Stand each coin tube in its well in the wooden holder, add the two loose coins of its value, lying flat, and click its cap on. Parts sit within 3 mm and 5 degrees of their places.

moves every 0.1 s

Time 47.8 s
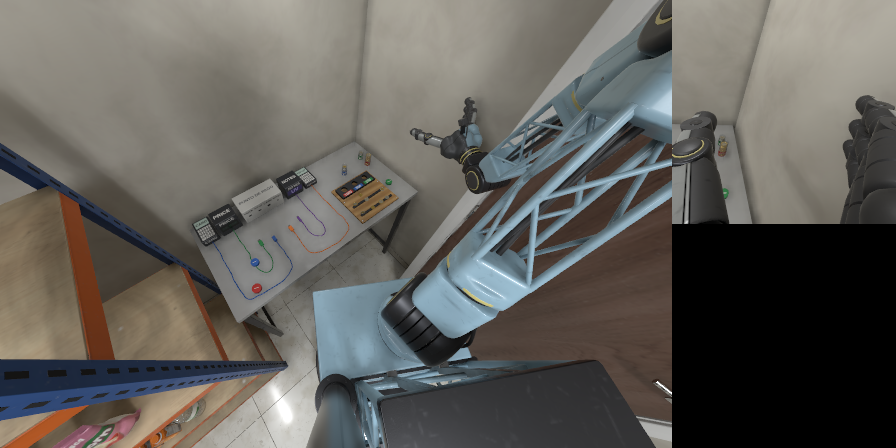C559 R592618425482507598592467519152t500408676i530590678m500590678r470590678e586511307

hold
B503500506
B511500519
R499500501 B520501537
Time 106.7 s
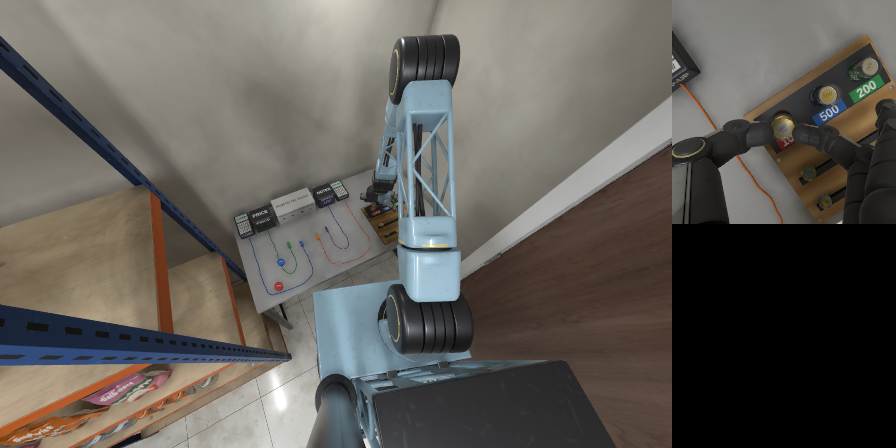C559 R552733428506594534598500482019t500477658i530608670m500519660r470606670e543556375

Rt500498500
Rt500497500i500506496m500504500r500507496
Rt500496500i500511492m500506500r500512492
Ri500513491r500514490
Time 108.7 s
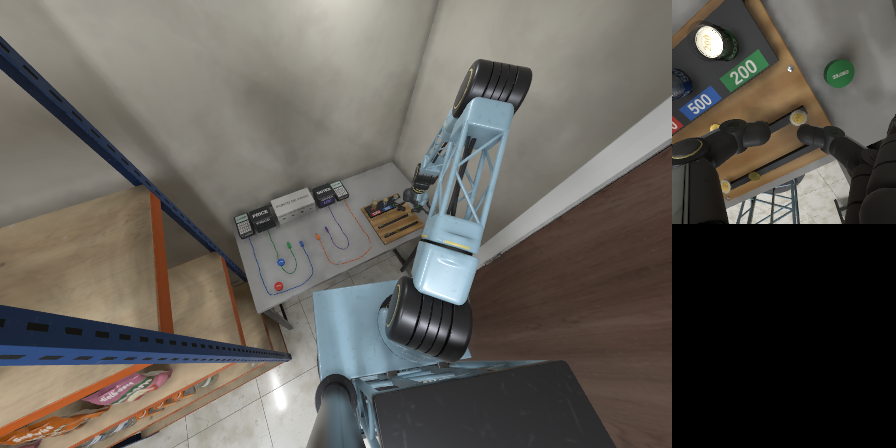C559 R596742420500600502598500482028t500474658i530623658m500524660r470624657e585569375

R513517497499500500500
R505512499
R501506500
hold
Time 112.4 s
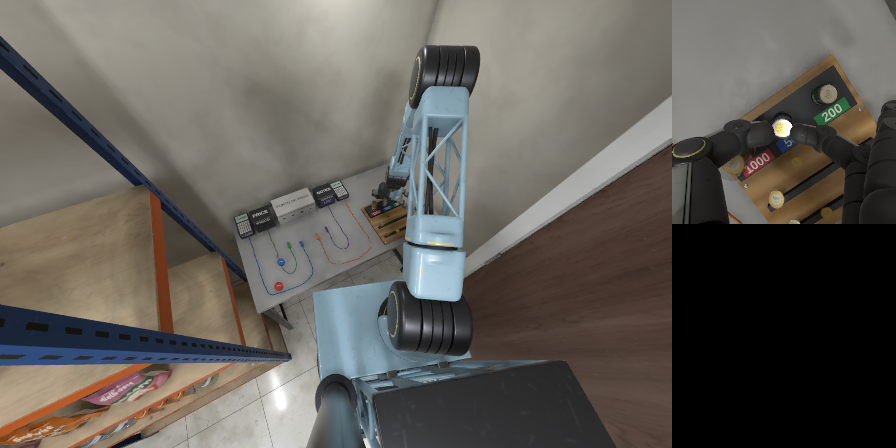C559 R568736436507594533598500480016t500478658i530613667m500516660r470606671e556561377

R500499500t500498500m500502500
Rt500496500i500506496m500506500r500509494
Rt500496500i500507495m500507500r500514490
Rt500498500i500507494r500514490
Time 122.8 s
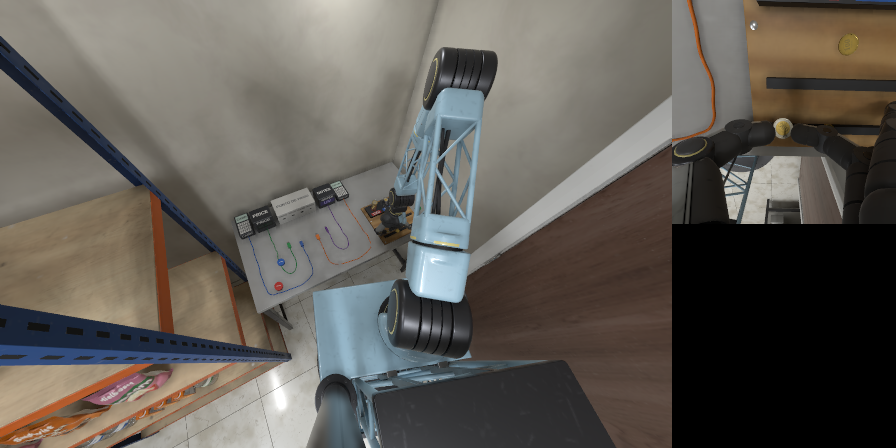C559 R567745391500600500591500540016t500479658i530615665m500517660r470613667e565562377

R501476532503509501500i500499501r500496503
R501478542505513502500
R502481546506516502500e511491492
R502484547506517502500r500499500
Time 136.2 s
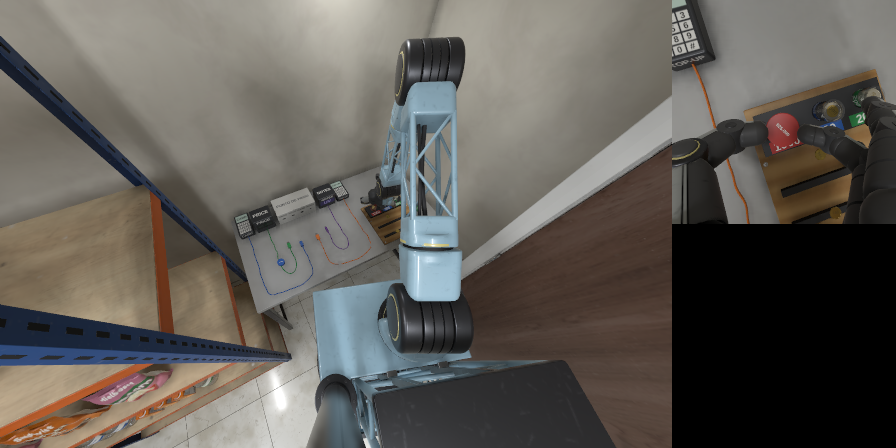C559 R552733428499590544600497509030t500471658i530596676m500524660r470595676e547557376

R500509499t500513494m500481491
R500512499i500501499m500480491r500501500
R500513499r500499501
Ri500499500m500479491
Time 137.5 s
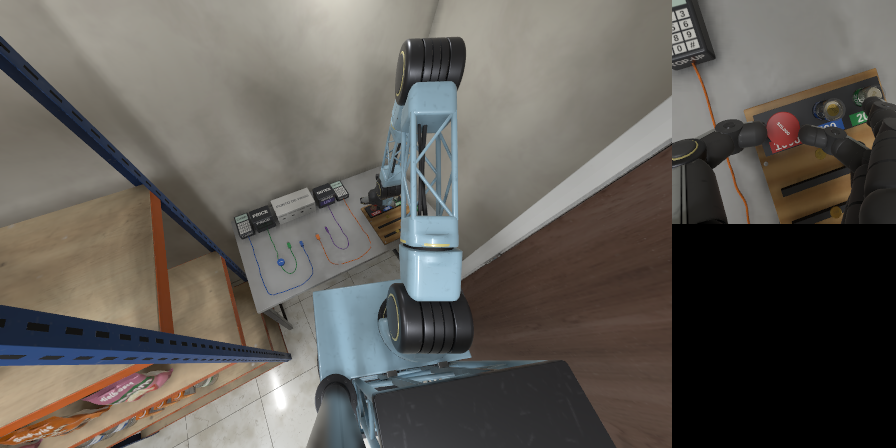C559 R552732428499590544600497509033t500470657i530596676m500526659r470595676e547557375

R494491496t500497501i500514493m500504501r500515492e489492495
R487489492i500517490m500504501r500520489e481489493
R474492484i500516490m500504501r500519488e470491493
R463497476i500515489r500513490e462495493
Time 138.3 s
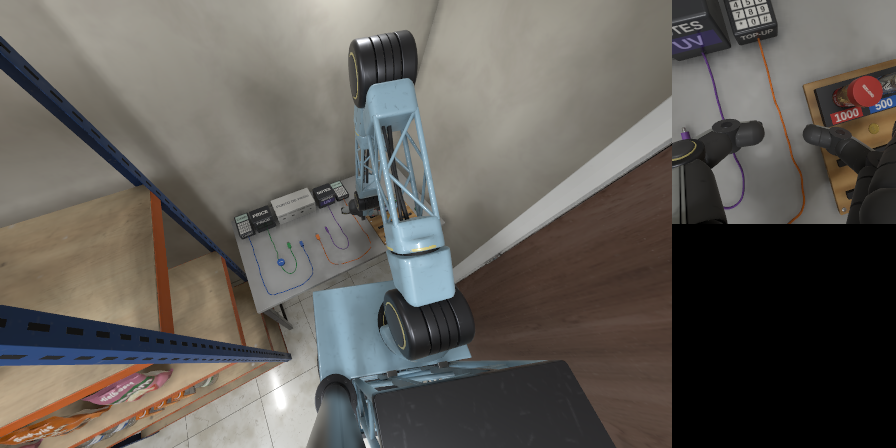C559 R528731412498590544599497512041t500467658i530623658m500531660r470624658e522554371

R452508469501496500500r500501498e455508491
R451508469501496500500e455508489
R452508469500496500500r500503497e455508488
R452508468500496500500e455508486
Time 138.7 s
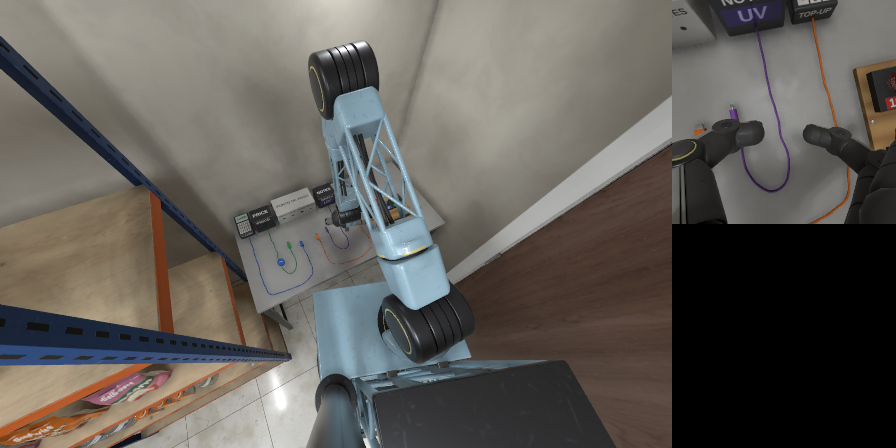C559 R506735398495589545598496518041t500467658i530624657m500531660r470621661e504557367

R452508468500495500500e455509483
R452508468500495500500e456509481
R452508469500496500500r500505496e457509479
R452508469500496500500e457509476
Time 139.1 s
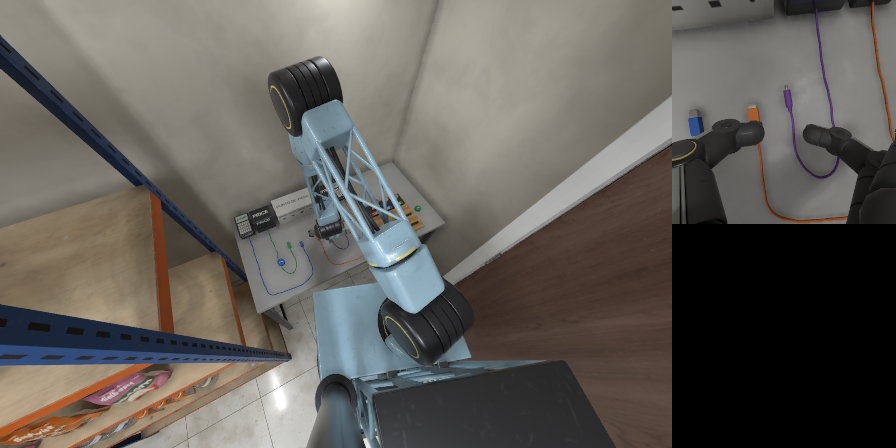C559 R486738385492589544597496524041t500467658i530624657m500531660r470624658e486561359

R451509469500495500500r500503497e458509474
R451508469501495500500e459509472
R452508469501496501500r500499500e461509471
R453508469500496501500e463508469
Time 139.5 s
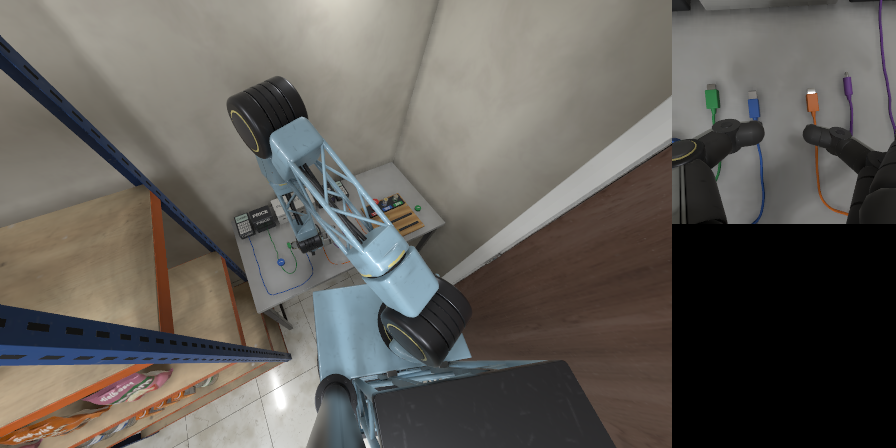C559 R466741373489589545595497530041t500467658i530624657m500531660r470624657e469564348

R452508469500496500500e464507466
R452507469500496500500r500501500e466507464
R453508469r500500501
R456508471500498500500r500500501
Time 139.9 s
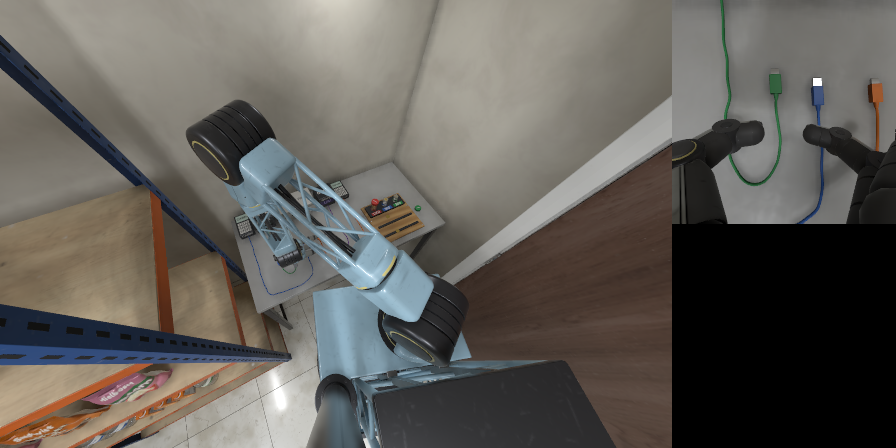C559 R447745360487589544594497534041t500467658i530624657m500531660r470625656e455567333

R462508475
R468508480
R477508486r500501499
R486509491
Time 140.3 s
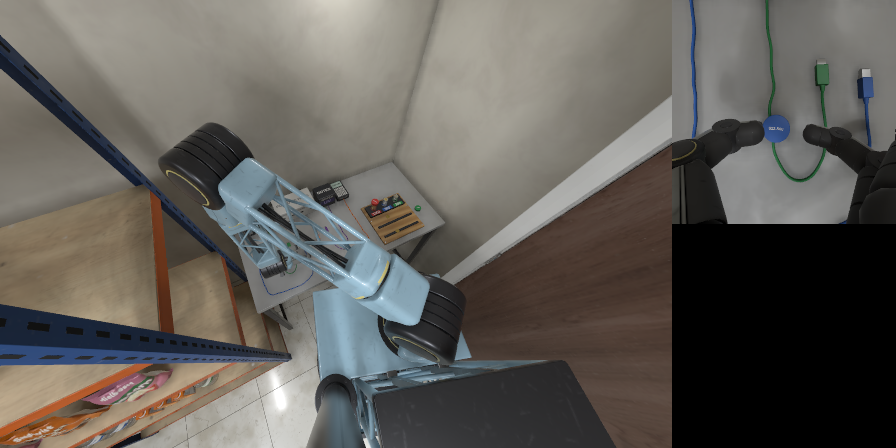C559 R435748353487589544594496535041t500467658i530624657m500531660r470623658e446571322

R494506496
hold
hold
hold
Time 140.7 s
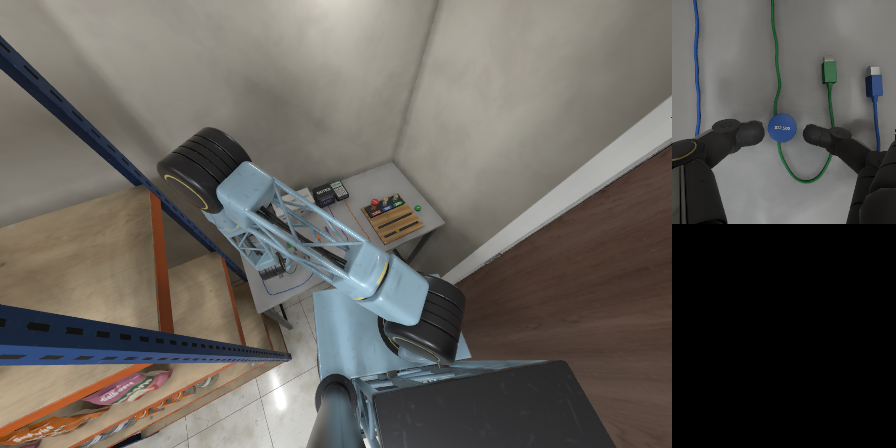C559 R434749352487589544594496535041t500467658i530624657m500531660r470624658e445572321

hold
R500503500
R500505501
R500508501
R500508501
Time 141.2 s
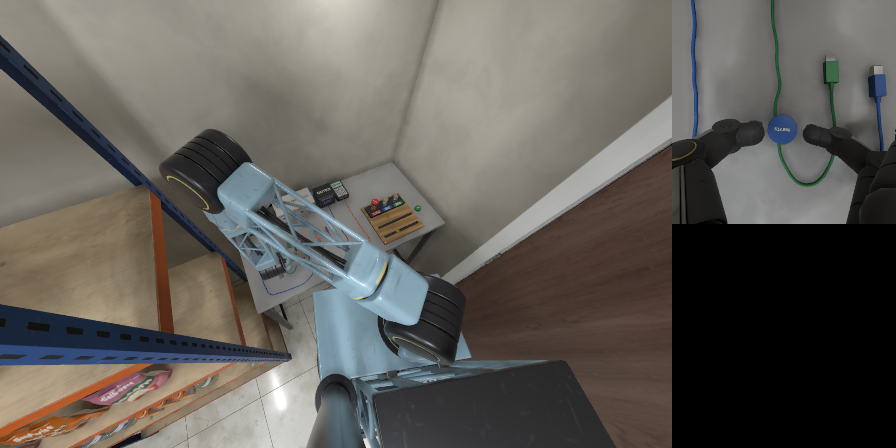C559 R434751353487589544594497535041t500467658i530624657m500531660r470624658e444574322

hold
R500502499
hold
hold
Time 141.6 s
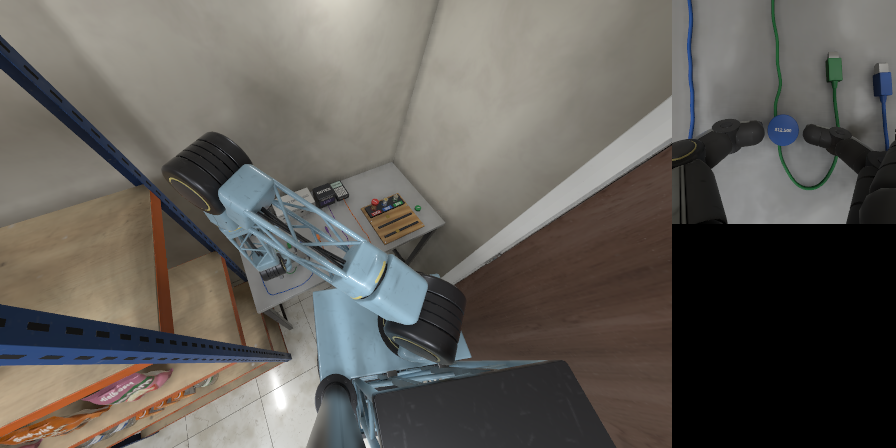C559 R434752352487589544594497535041t500467658i530624657m500531660r470624658e444575323

hold
Rt500504500m500497500r500501499
Rt500508500m500493500
Rt500511500m500490500
Rt500501500m500499500
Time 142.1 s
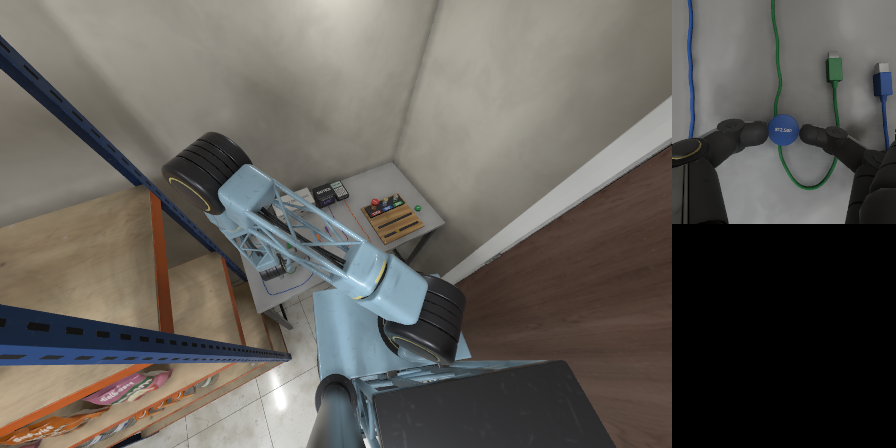C559 R434752352487589544594497535029t500473658i530624657m500525660r470623659e444575323

Rt500500499i500498502m500497498r500500499
Rt500501498i500493506m500494497r500497503
Rt500504498i500493506m500493497r500493506
Ri500492506r500492506
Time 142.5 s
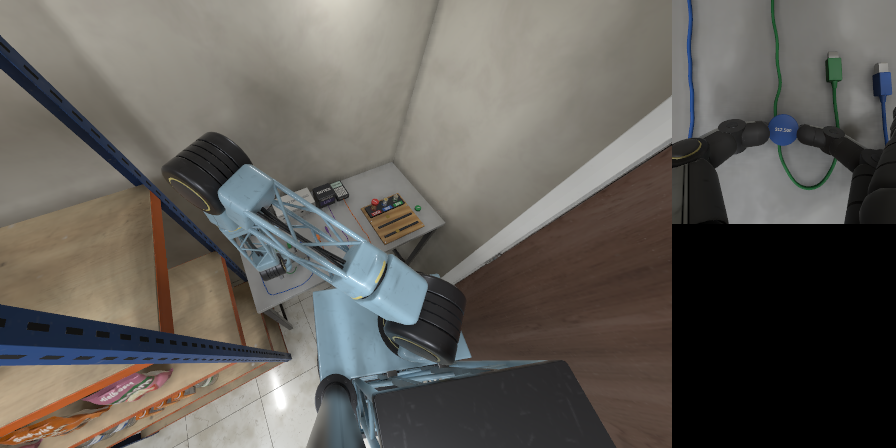C559 R434752352487589544594496535028t500473658i530619661m500524659r470620661e444575322

R500499500t500505498i500492506m500493498r500490507
R500497500i500492506r500491507
R500494500i500492505r500492506
R500491500t500506498i500492505r500492505e502492496
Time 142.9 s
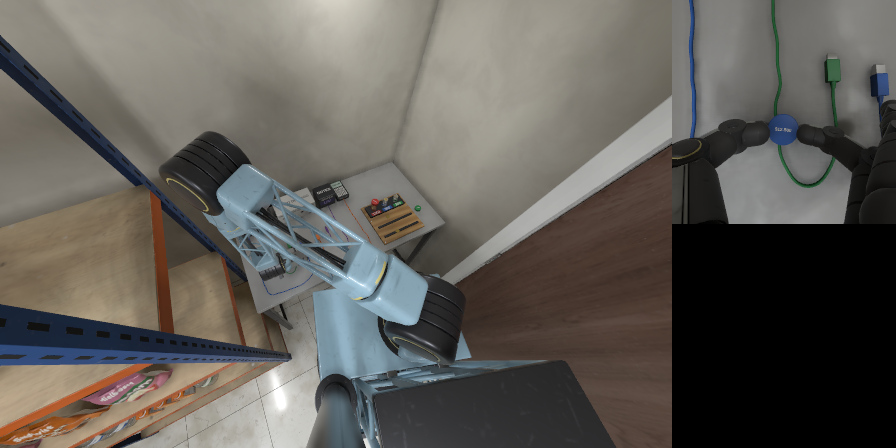C559 R434751352487589544594496535028t500473658i530610668m500524660r470613667e444574322

R500488501i500492505m500492497r500495503
R500485501i500492505r500496502
R500487501i500492504r500494504
hold
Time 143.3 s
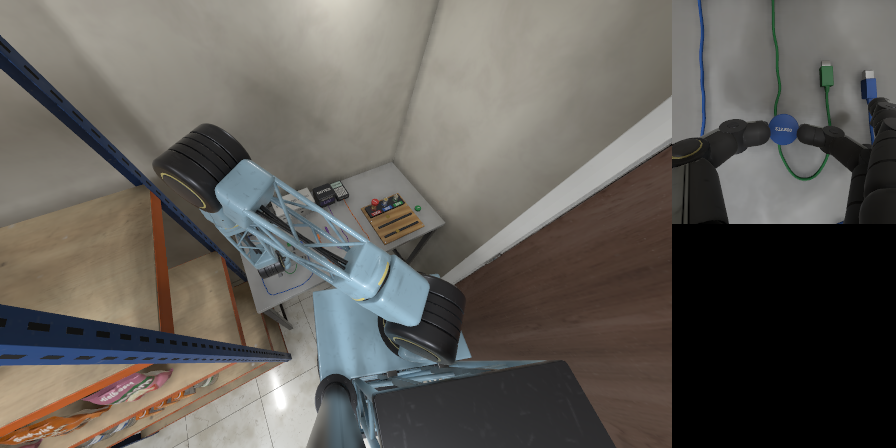C559 R434746352487589544594497535028t500473658i530601674m500524660r470606671e445569320

hold
R500500500i500496502r500499500
hold
R502498500
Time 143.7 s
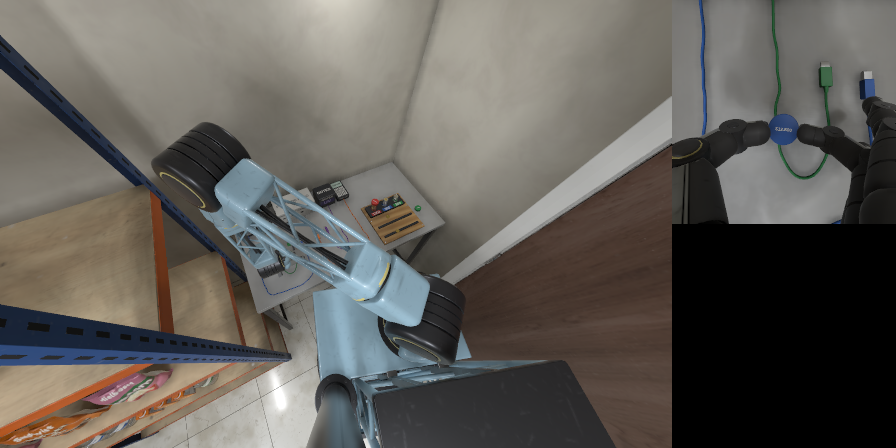C559 R434746352487589544594497535027t500473658i530596676m500524660r470602674e446569320

R507495504i500499500r500497501
R515491509
R528489518r500495502
R538490524r500495502
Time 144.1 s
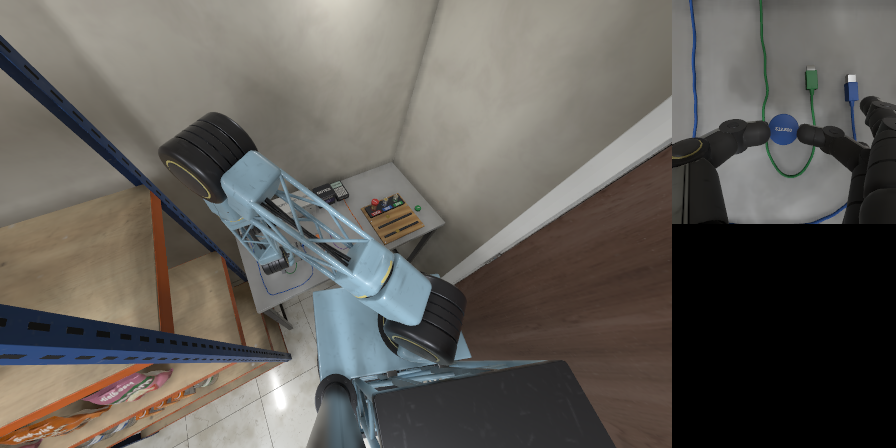C559 R440743356487589544594496535027t500473658i530594676m500524660r470599675e450566324

R545491529500503500500e528492536
R548492530500505500500e529492534
R549492530500507500500e530493532
R549492530500508500500e531493531
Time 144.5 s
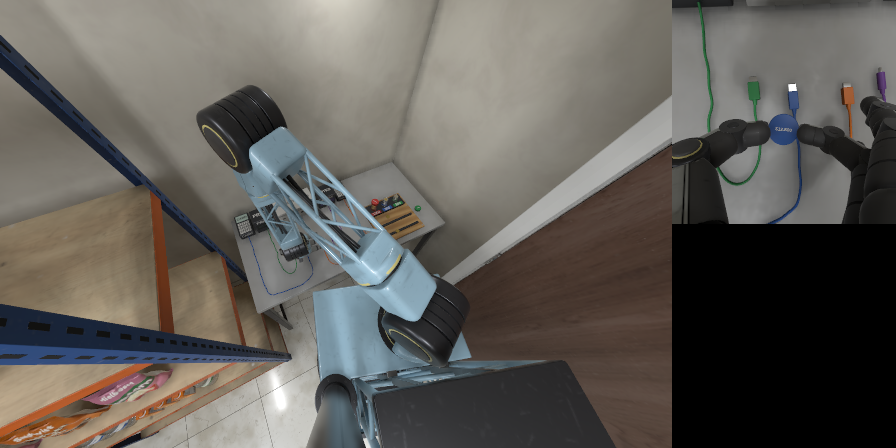C559 R459739368489589545595496530027t500473658i530594676m500524660r470595676e462562339

R549492530500509500500e532493529
R548492530500509500500e533493528
R549492530500509500500e533493525
R549492531500510500500
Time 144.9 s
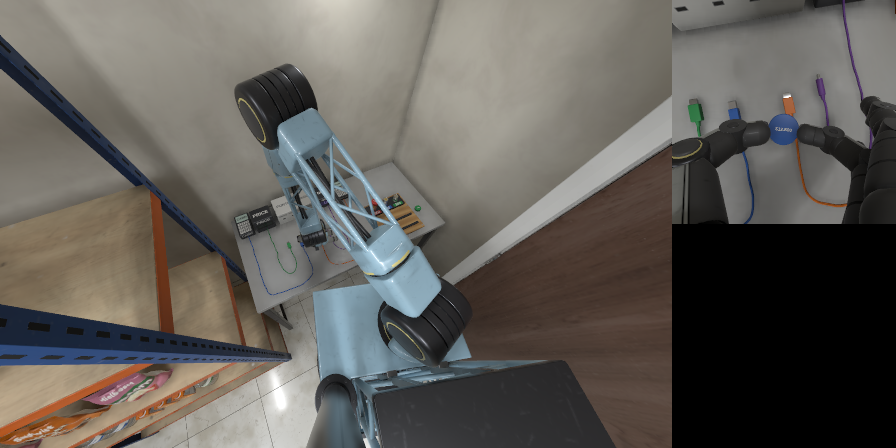C559 R478736380495589546598497517027t500473658i530594676m500524660r470595676e475559350

R549493531501510500500
R548492531501510500500
R548492530500510500500
R548492530500510500500e534492515
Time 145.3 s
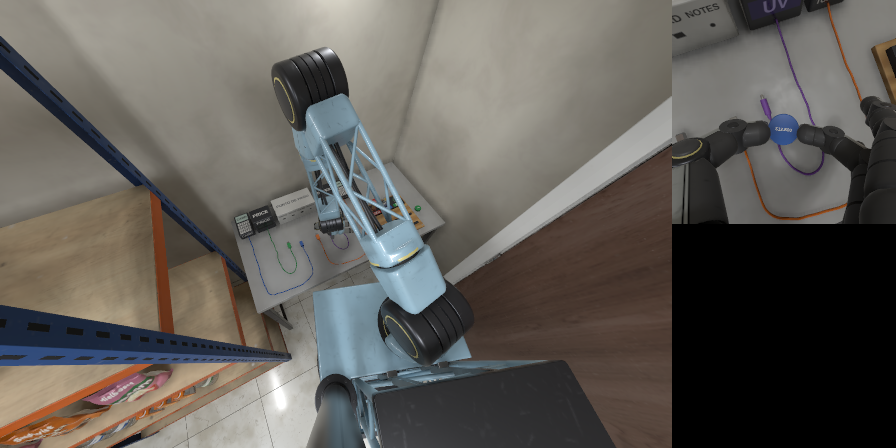C559 R498733392501589546600497503027t500473658i530594676m500524660r470595676e490556359

R548493530500510500500e532494513
R548492530500510499500e532494512
R549492531500510499500e534494512
R549492531500510500500e532495510
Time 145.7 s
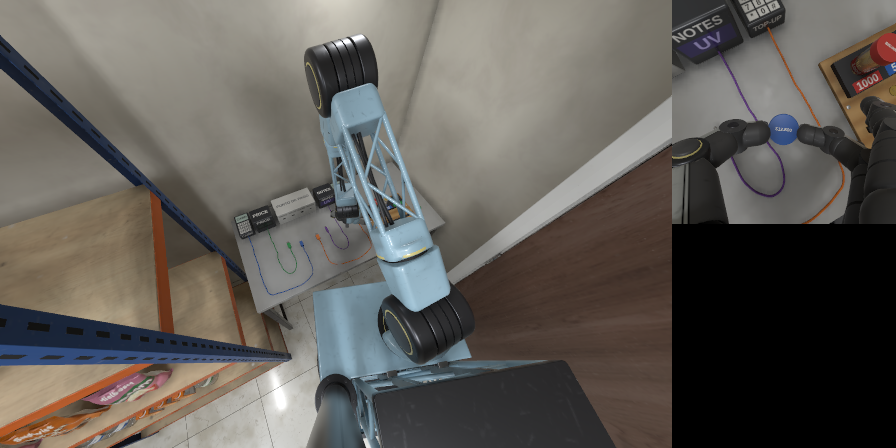C559 R518730405508589546599496490027t500473658i530594676m500524660r470595676e504554364

R548493531500510500500
R548492531501509500500
R548492530501509500500
R549492530500509500500
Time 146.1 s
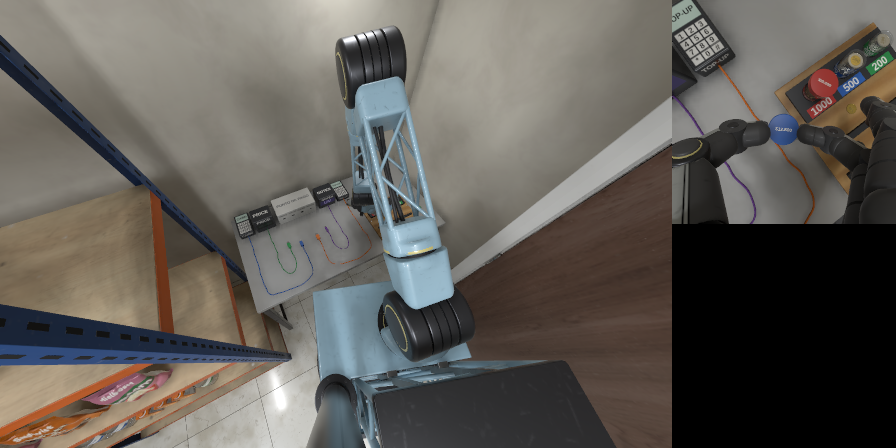C559 R538727417513589544597497476027t500473658i530594676m500524660r470595676e518552368

R549492531500508500500
R548493531500507499500
R547498529500506499500e527505509
R542504526e529509511
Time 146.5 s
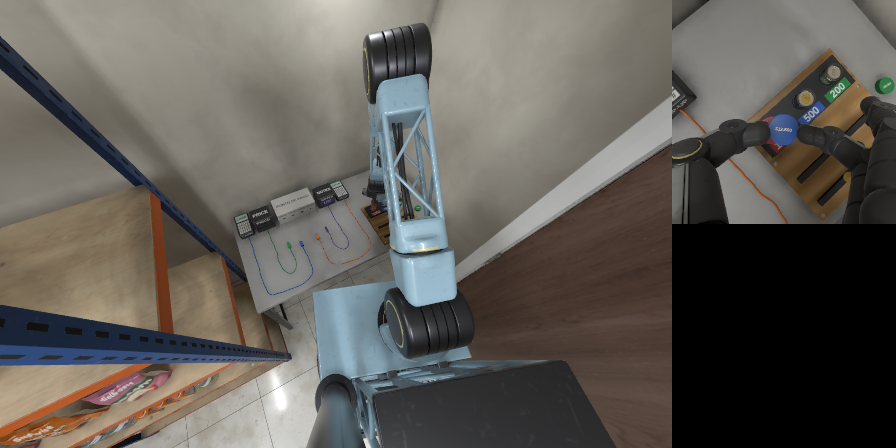C559 R555724428518589543594497467027t500473658i530594676m500524660r470595676e530552371

R533512520e527515514
R522519514e519519514
R510519506501500501500e510518512
R502516502e504515509
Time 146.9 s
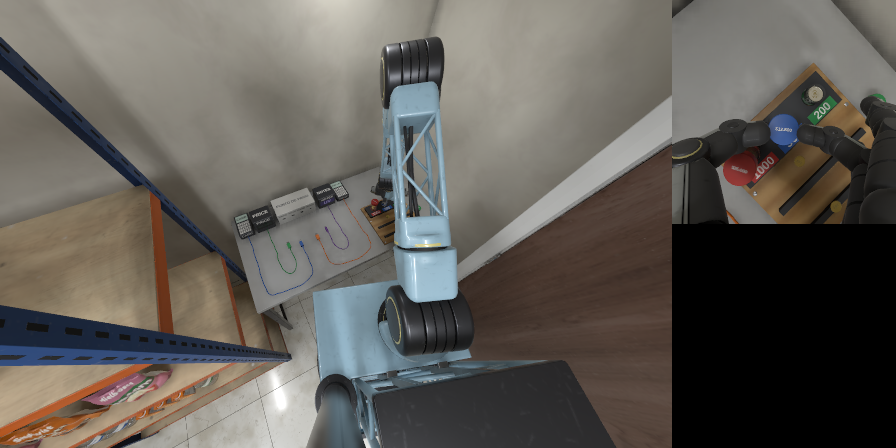C559 R568730436519589542594496466027t500473658i530594676m500524660r470595676e538559376

R500507500e501507504
Re500504502
hold
R500500500
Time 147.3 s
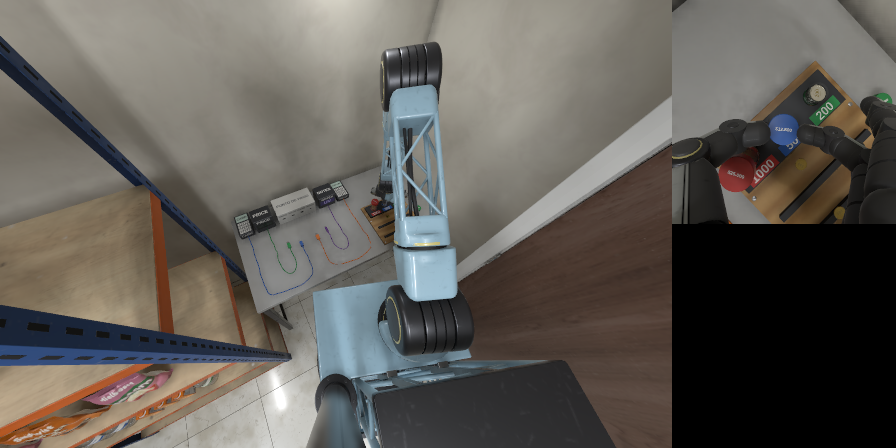C559 R568733436518589543594497466027t500473658i530594676m500524660r470595676e539561378

hold
R500501500
R499502499
R499503499
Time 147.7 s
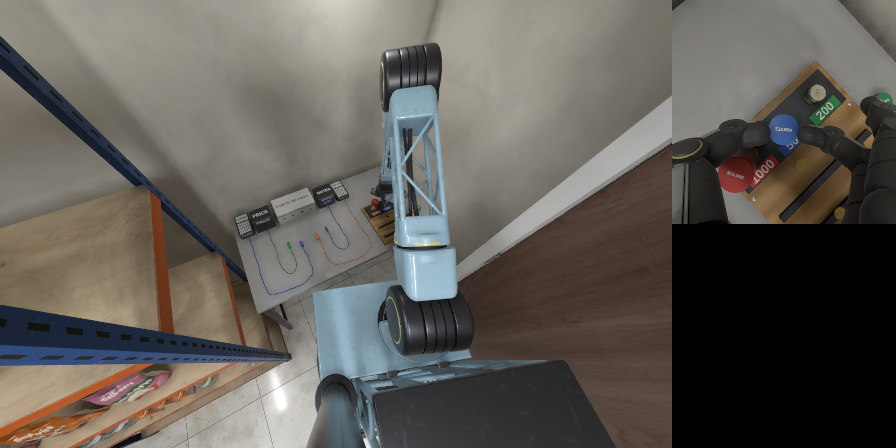C559 R568733436518589543594497466027t500473658i530594676m500524660r470595676e539562378

R499503500
R500504500
R500504500
R500504500
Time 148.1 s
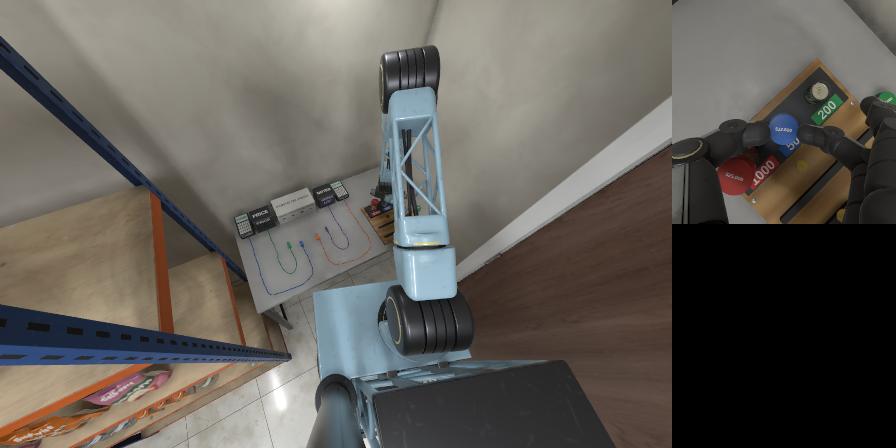C559 R568735436518589543594497466027t500473658i530594676m500524660r470595676e539563379

R500503500
hold
hold
R500505499t500508496i500503499m500486493r500502499
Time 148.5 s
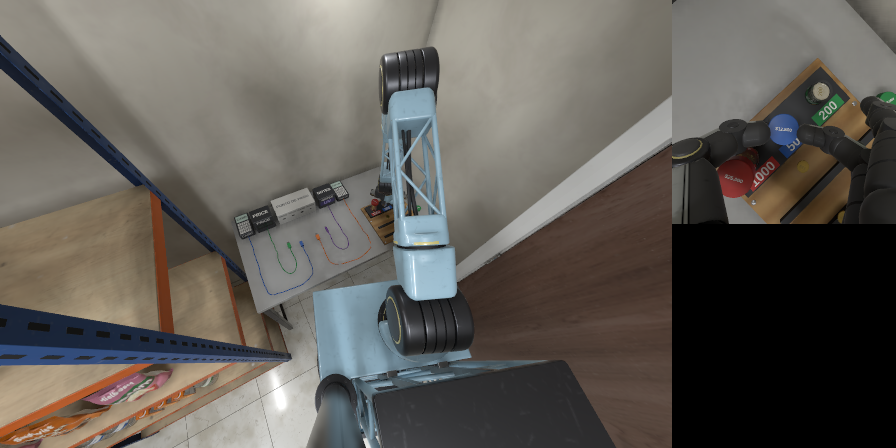C559 R568736436518588543594497466027t500473658i530594676m500524660r470595676e539563379

R500509499t500512494m500480489
R500512499i500501499m500479489r500501500
R500514499i500499500
Rt500513495i500498501m500480491r500498501
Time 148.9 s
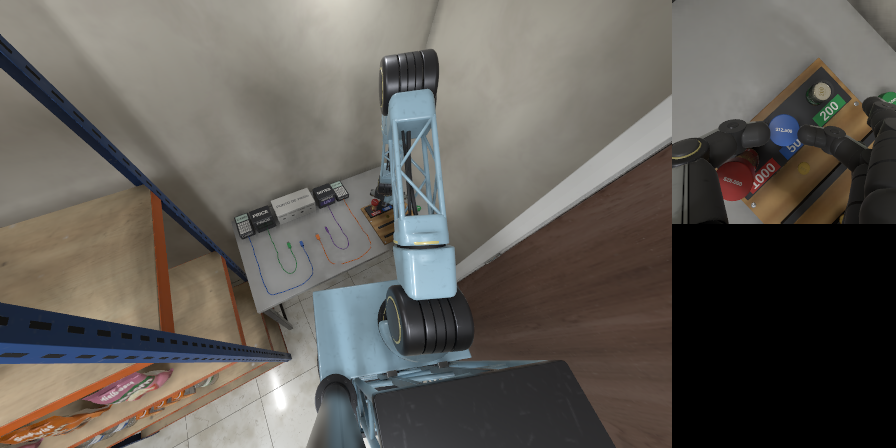C559 R568737436518588544594498465028t500473657i530596675m500525658r470597675e539565380

R500512498
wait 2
R500507498t500507498m500489497
R500502498t500501500m500499500
R500500498t500499500m500501500
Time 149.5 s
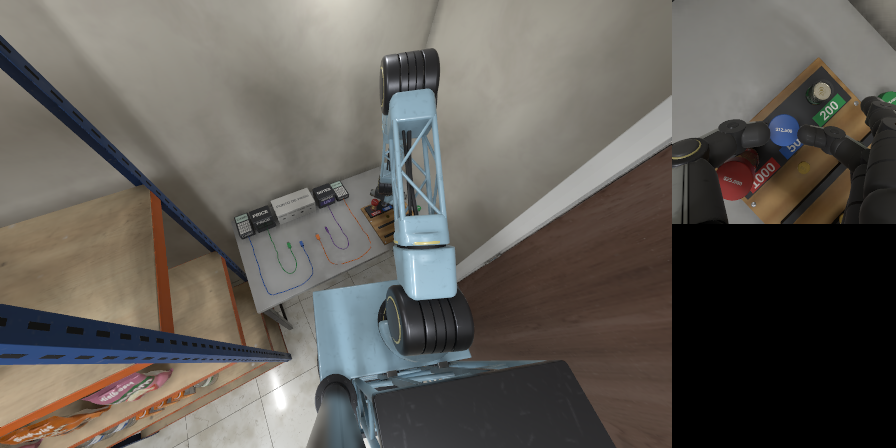C559 R568736436518588543594498465028t500473657i530595676m500524659r470595676e539564379

R500498498
R500497499t500498500m500501500
R501494500t500498500m500502500
R505489500t500496501i500514493m500504501r500514493
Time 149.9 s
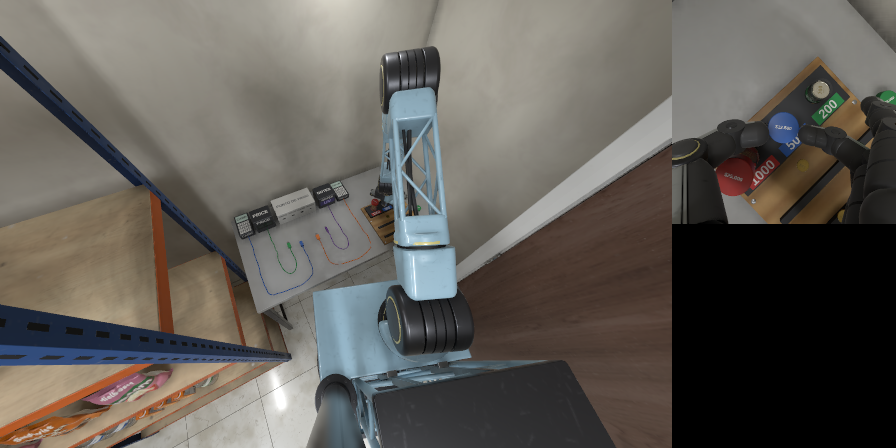C559 R568735435518589543594497466031t500472657i530595676m500526659r470595676e539563379

R512484500500501500500t500496501i500517491r500520489
R527487498500506500500i500520487m500503501r500520488
R541495496500511499500i500515490r500515489
R550504496500516499500i500513490r500511491
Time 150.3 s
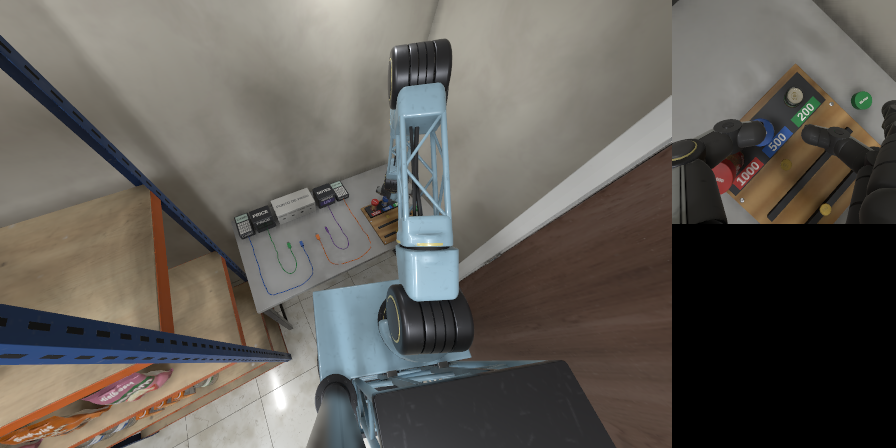C559 R578731434522588541591497459038t500468657i530615664m500529660r470616664e544560377

R552508497501519499500i500509493r500508493
R552511496501520499500r500505496
R551512495501520499500r500503498
R550516496501519499500i500501499
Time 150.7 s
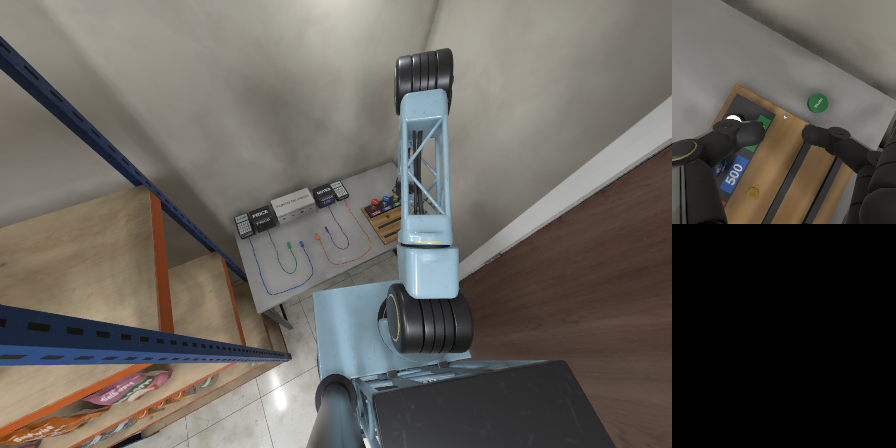C559 R599735433533588535577497436039t500468658i530624658m500529660r470625657e548566380

R546520496501517499500
R535526497500513499500
R524527498500509499500
R512524499
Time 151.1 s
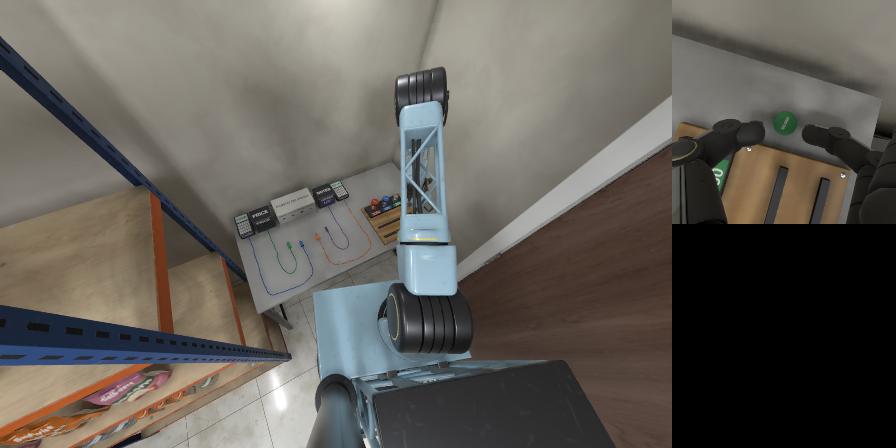C559 R614744431539588528563497422039t500468658i530624657m500529660r470624658e551577385

R505518499e497520507
R501510499e495512504
R499504500500500499500e496505502
Re498501501
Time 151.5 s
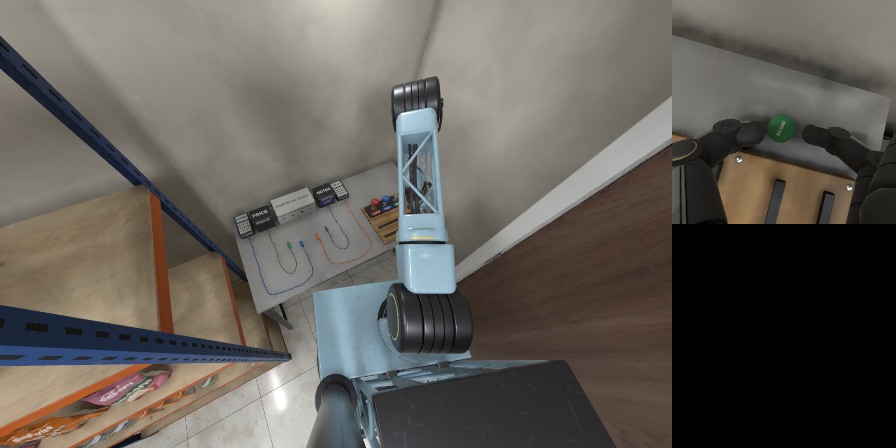C559 R616749431540587528562497421039t500468658i530625657m500529660r470624658e551582387

hold
hold
hold
R499502501
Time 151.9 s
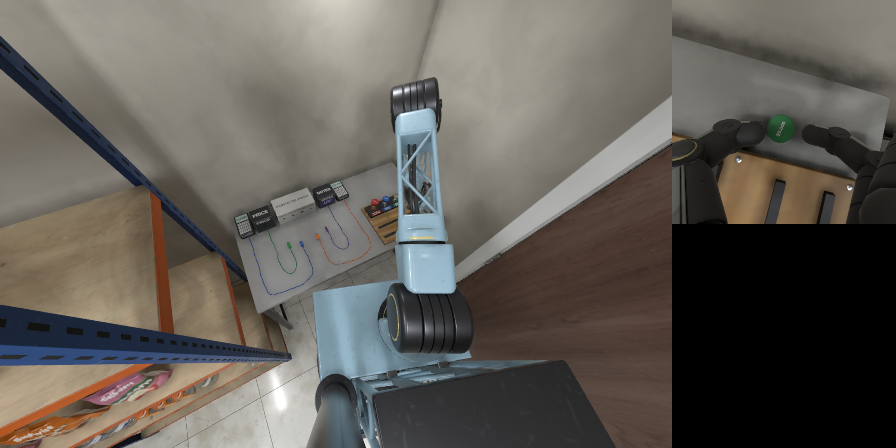C559 R616749431540587528562497421039t500468658i530625657m500529660r470624658e550583387

R499505502
R499508502
R500508501
hold
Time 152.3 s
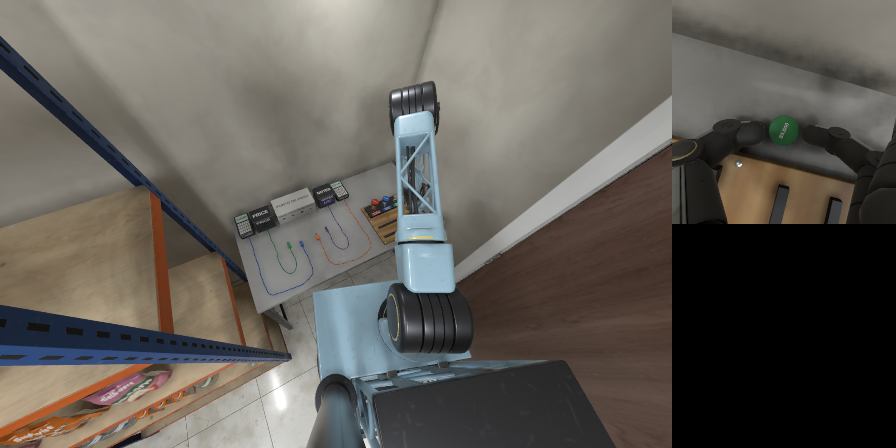C559 R615752432540587528562497421039t500468658i530625657m500529660r470624658e550585388

R500502499
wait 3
R500500500t500504500m500497500
Rt500508500m500493500
Rt500510500m500490500
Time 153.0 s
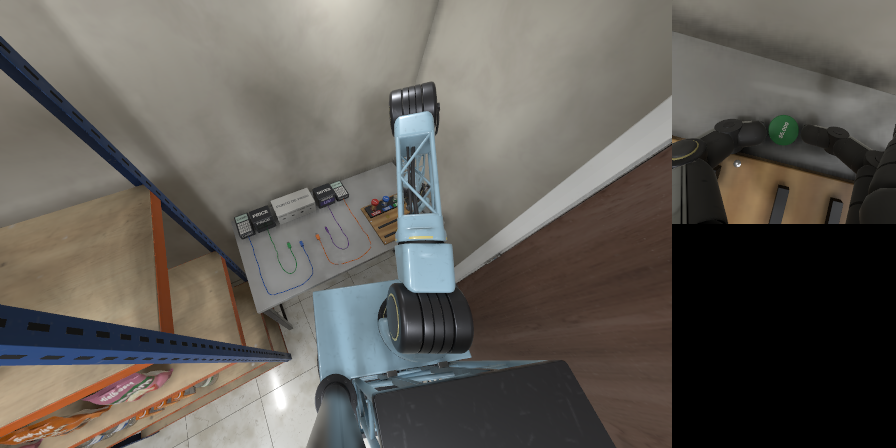C559 R615752432540587528562497421033t500470658i530625657m500527660r470624658e550586388

Rt500499500m500499500
Rt500500499i500497502m500498499r500499501
Rt500501498i500493506m500496497r500495504
R500499500t500503499i500493506m500495498r500493506
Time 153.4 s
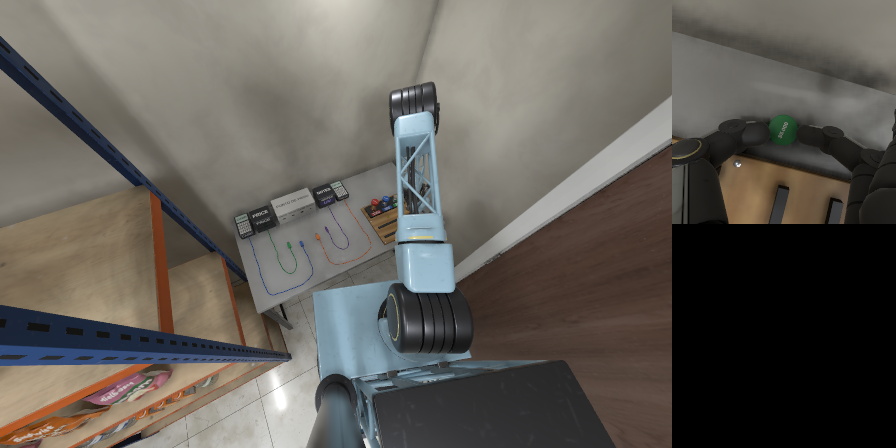C559 R615752432540587528562496421027t500473657i530620660m500523659r470622659e550586388

R500497500t500503499i500492506r500492507
R499492500t500504499i500492506m500495499r500492506
R498485501t500505499i500492506m500494498r500492506
R492476503500495500500t500505498i500492505m500493497r500494504
